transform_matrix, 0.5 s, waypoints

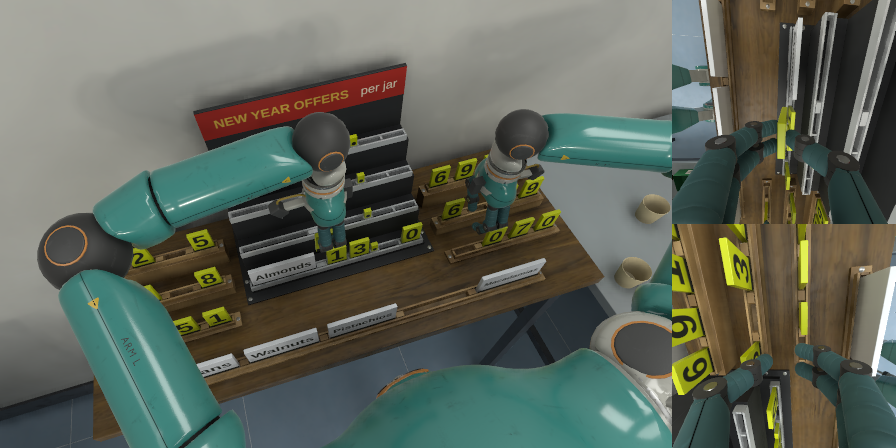R 438 -260 105, 9 -1 -100, -100 2 -9, 24, tips 0 -21 146, 12 20 146, -12 19 146. L 447 40 181, 8 0 -100, 100 -2 8, 3, tips 0 8 145, 12 -12 146, -12 -11 147. Base. Camera 56 124 803, 54 -14 -83, -31 -95 -4
right matrix: -0.016 -0.996 0.089 0.438 -1.000 0.015 -0.008 -0.260 0.007 -0.089 -0.996 0.105; gripper: 0.024; thumb: 0.000 -0.021 0.146; index: 0.012 0.020 0.146; middle: -0.012 0.019 0.146
left matrix: 0.019 0.997 0.075 0.447 1.000 -0.019 0.004 0.040 0.005 0.075 -0.997 0.181; gripper: 0.003; thumb: 0.000 0.008 0.145; index: 0.012 -0.012 0.146; middle: -0.012 -0.011 0.147
base: 0.000 0.000 0.000

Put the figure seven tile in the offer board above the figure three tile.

right matrix: -0.006 -1.000 0.008 0.417 -1.000 0.006 -0.002 -0.342 0.002 -0.008 -1.000 0.097
left matrix: 0.018 0.994 0.110 0.446 1.000 -0.017 -0.004 -0.081 -0.002 0.110 -0.994 0.123; gripper: 0.000; thumb: 0.000 -0.006 0.137; index: 0.012 -0.001 0.142; middle: -0.012 0.002 0.142
